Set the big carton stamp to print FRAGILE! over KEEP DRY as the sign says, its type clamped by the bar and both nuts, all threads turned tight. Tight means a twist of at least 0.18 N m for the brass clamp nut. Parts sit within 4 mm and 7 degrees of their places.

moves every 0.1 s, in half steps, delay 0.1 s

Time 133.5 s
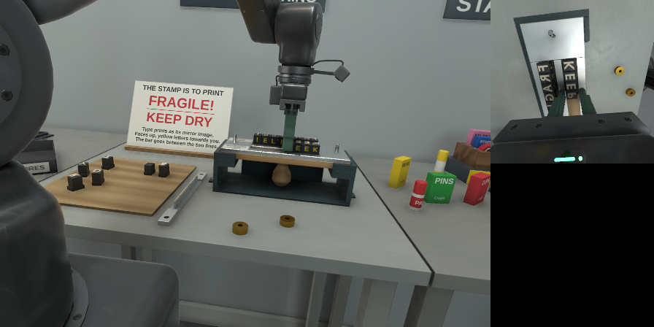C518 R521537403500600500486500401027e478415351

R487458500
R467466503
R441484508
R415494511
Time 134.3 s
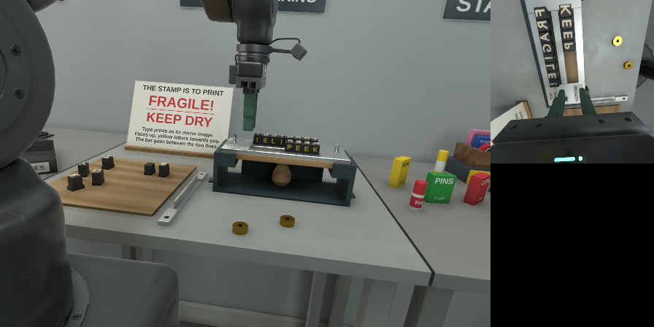C518 R498529407500600500486500401027e464408347

R389500516
R389508516
R388522514
R389546516
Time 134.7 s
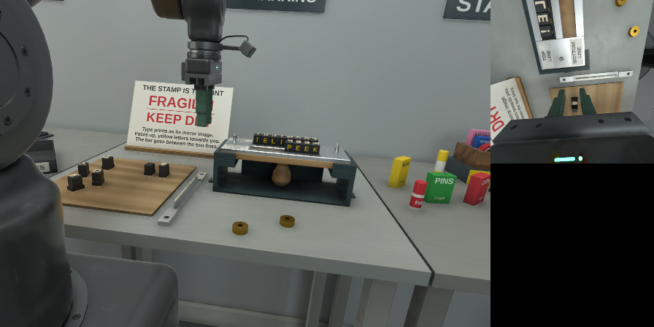C518 R474530411501600500486500401027e453407347

R393568517
R407580514
R425574510
R453552504
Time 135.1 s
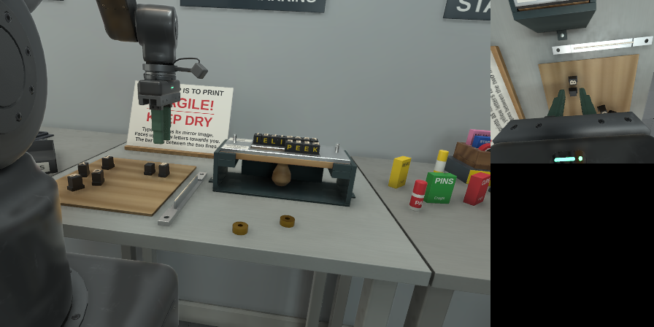C518 R451543414501600500486500401027e441413356

R477528502
R494510500501502502500
hold
R501498497
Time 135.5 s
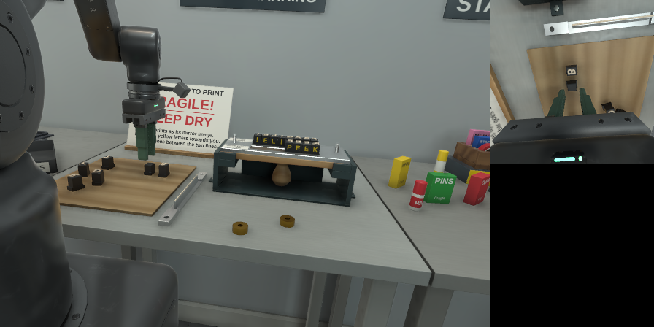C518 R444551415500600500486500401027e437418361

hold
hold
hold
R504498499
hold
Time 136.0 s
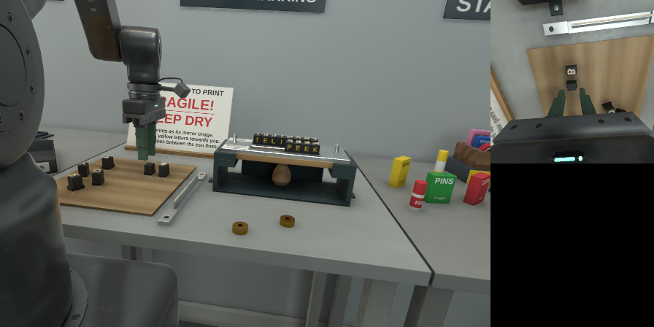C518 R444551415500600500485500401027e437418361

hold
hold
hold
R501500497
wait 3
R501506497
R501514497500498500500
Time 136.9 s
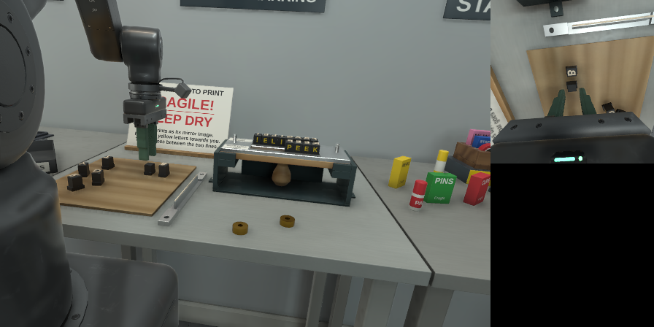C518 R445551415500600500485500401027e438418361

R499522498
R499526498
R499522498
R501516497
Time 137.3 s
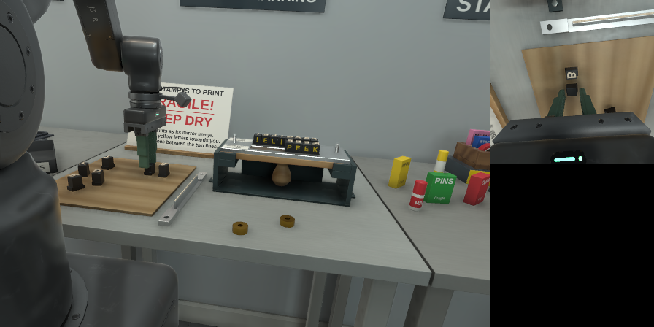C518 R445556415500600500486500401027e437420364

hold
hold
hold
R500498500500500500484
hold
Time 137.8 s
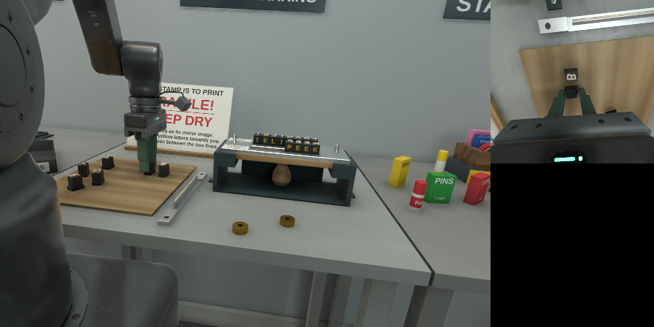C518 R445557415500600500486500401027e437421365

R501500497
hold
hold
hold
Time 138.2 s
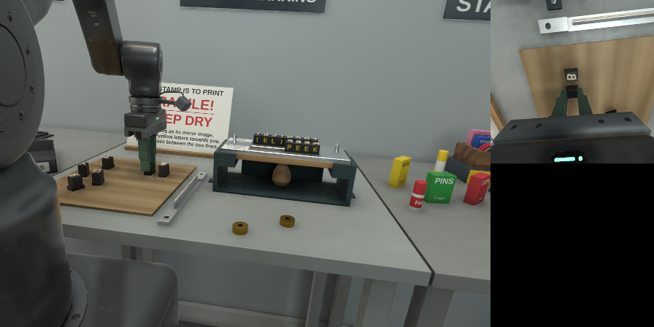C518 R445557415500600500486500401018e437421365

R500500500500500500504
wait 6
R501492497
R501480497
R501458497
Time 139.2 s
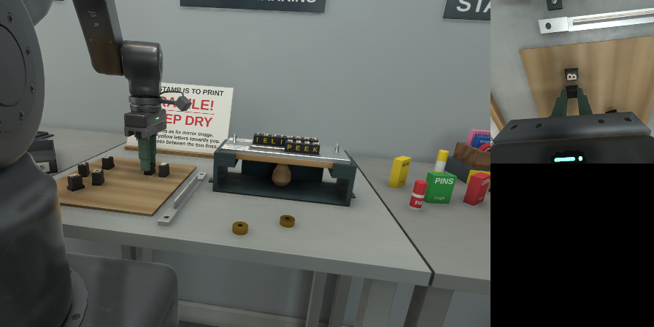C518 R445557415500600500486500401018e437421365

R503440497
R514428497
R530424494
R558424490
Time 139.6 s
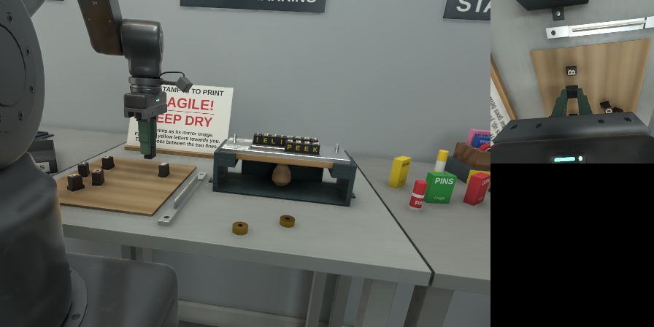C518 R446546415500600500486500401018e439415357

R584426485
R602436483
R610450480
R613472479
